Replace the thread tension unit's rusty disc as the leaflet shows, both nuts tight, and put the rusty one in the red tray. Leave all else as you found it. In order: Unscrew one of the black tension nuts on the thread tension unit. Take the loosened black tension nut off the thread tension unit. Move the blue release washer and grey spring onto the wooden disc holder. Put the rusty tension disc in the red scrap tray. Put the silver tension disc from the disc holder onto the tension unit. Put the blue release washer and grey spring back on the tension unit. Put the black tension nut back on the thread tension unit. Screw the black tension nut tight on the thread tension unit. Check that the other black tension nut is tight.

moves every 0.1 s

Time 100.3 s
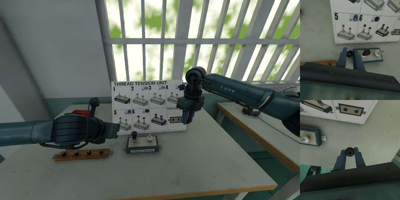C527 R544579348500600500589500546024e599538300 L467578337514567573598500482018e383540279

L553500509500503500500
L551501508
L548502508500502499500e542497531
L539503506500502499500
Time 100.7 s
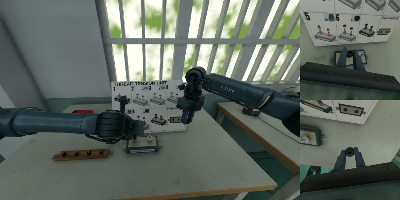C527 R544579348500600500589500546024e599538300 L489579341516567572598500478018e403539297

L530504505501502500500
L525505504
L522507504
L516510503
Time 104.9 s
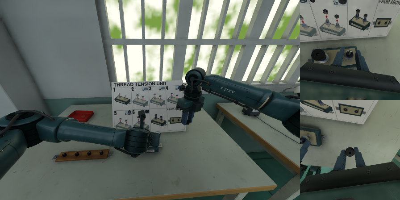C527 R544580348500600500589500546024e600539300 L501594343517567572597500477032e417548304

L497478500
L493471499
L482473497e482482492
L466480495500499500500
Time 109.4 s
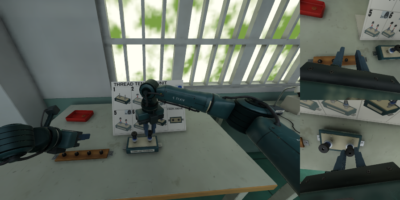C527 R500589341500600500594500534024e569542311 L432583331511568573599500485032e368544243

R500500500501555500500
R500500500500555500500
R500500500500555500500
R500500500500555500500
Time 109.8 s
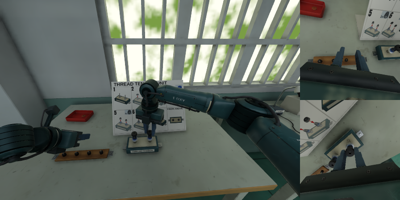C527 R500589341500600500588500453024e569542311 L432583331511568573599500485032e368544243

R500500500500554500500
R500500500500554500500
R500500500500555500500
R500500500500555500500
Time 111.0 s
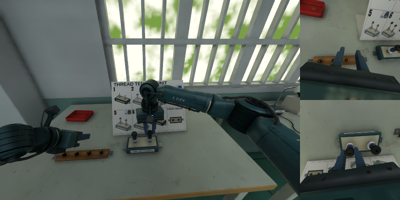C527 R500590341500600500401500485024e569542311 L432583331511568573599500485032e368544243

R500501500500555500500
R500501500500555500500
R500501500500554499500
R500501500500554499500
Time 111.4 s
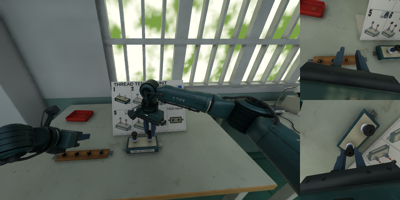C527 R500590341500600500423500563024e569542311 L432583331511568573599500485032e368544243

R500501500500555500500
R500501500500555500500
R500501500500551499500
R500501500500532499500
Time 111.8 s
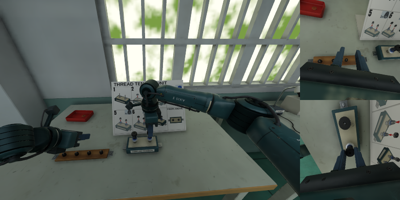C527 R500590341500600500493500600024e569542311 L432583331511568573599500485032e368544243

hold
hold
R500501500500500500500
hold
hold
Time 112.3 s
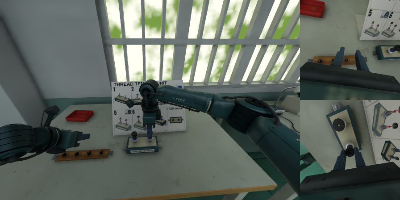C527 R500590341500600500503500600024e569542311 L432583331511568573599500485032e368544243

R500501500500487500510
R500501500500473500509
R500501500500460500500
R500500500500450500500
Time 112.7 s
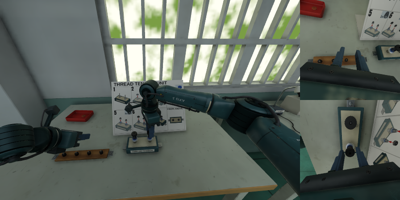C527 R500590341500600500458500591033e569542311 L432583331511568573599500485032e368544243

R500499500500446500500
R500499500500446500500
R500500500500446500500
R500500500500445500500
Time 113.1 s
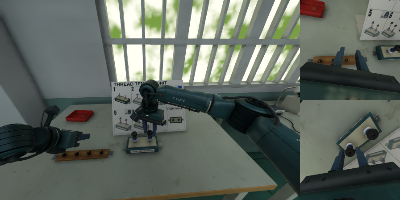C527 R500590341500600500405500530033e569542311 L432583331511568573599500485032e368544243

R500500500499445500500
R500500500499445500500
R499500500500445500500
R500500500500446500500
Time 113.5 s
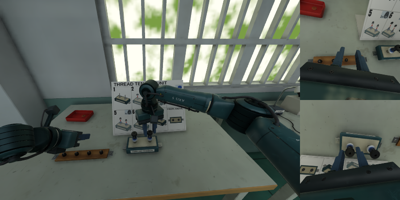C527 R500590341500600500414500449033e569542311 L432583331511568573599500485032e368544243

R500500500500446500500
R500500500500445500500
R500500500500445500500
R500500500500445500500
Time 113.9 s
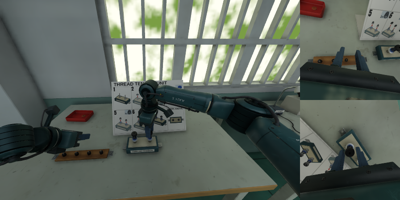C527 R500590341500600500480501402033e569542311 L432583331511568573599500485032e368544243

R500500500499445500500
R500500500499445500500
R500500500500446501500
R500500500500446501500
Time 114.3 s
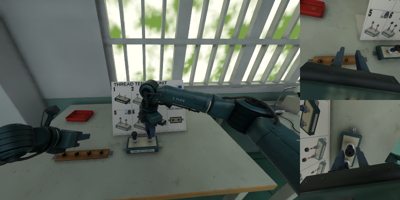C527 R500590341500600500559501419033e569542311 L432583331511568573599500485032e368544243

R500500500500445500500
R500500500500445500500
R500500500500445500500
R500500500499445500500
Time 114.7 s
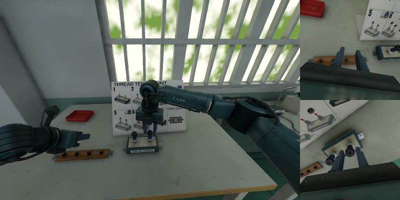C527 R500590341499600500600501490033e569543311 L432583331511568573599500485032e368544243

R500500500500446499500
R500500500500450500500
R500500500500468500500
hold
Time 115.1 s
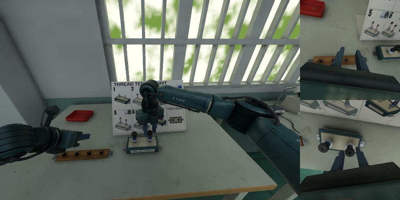C527 R500590341500600500588500547033e569543311 L432583331511568573599500485032e368544243

hold
R500500500500500500500
hold
hold
R500500500500512500483
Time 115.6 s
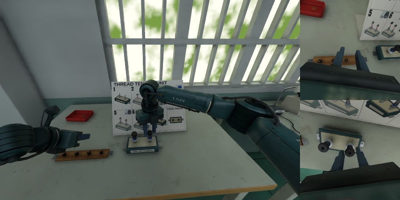C527 R500590341500600500589500545032e569543311 L432583331511568573599500485032e368544243

R500500500500526500500
R500500500500539500500
R500500500500549500500
R500500500500554500500
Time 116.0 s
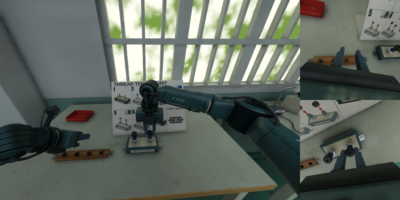C527 R500590341500600500599500483024e569543311 L432583331511568573599500485032e368544243

R500500500500555500500
R500500500500555500500
R500500500500555500500
R500500500500555500500
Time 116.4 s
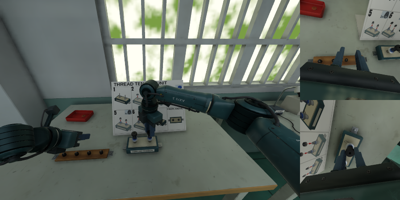C527 R500590341500600500553500415024e569543311 L432583331511568573599500485032e368544243

R500500500500555500500
R500500500500554499500
R500499500500554499500
R500499500500555500500
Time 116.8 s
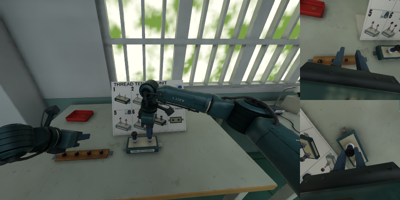C527 R500590341500600500474500404024e569543311 L432583331511568573599500485032e368544243

R500499500501555500500
R500499500501555500500 L500500500
R500499500500555500500
R500499500500555499500
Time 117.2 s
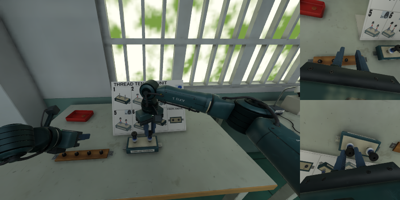C527 R500590341500600500410500455024e569543311 L432583331511568573599500485032e368544243

R500499500500555499500
R500499500500555500500
R500499500501555499500
R500499500501554499500
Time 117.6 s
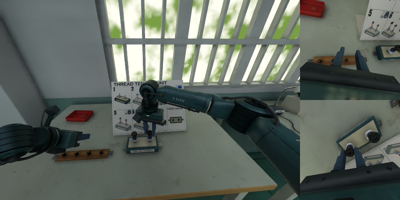C527 R500590341500600500407500537024e569543311 L432583331511568573599500485032e368544243

R500499500500554500500
R500499500500555500500
R500499500500555500500
R500499500500555500500
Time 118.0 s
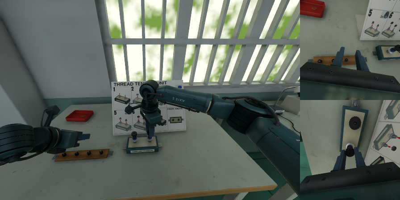C527 R500590341500600500465500594024e569543311 L432583331511568573599500485032e368544243

R500499500500551500500
R500499500500531500500
R500499500500511500500
hold
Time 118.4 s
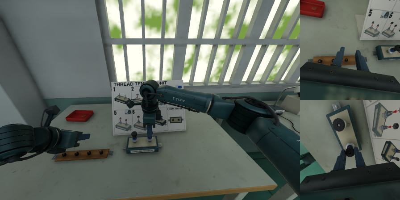C527 R500590341500600500503500600024e569543311 L432583331511568573599500485032e368544243

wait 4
R500498500
hold
hold
R500498500500488500510
R500498500500474500509
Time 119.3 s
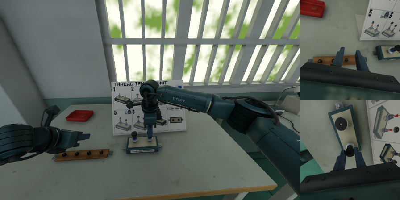C527 R500590341500600500490500599030e569542311 L432583331511568573599500485032e368544243

R500498500500460500500
R500500499500450500500
R500501500500446500500
R500501500500446500500
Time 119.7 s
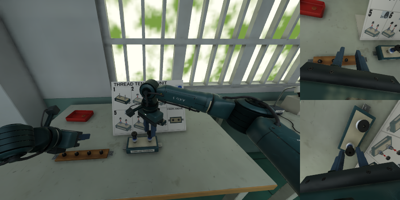C527 R500589341500600500425500566033e569542311 L432583331511568573599500485032e368544243

R500501500500446500500
R500500500500445500500
R500500500500445500500
R500500500500445500500
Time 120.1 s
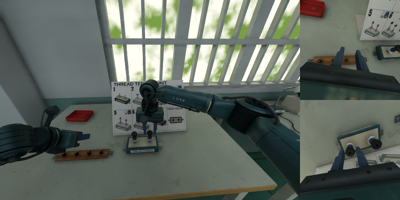C527 R500590341500600500401500488033e569542311 L432583331511568573599500485032e368544243

R500500500500445500500
R500500500500445500500
R500500500500445500500
R500500500500445500500
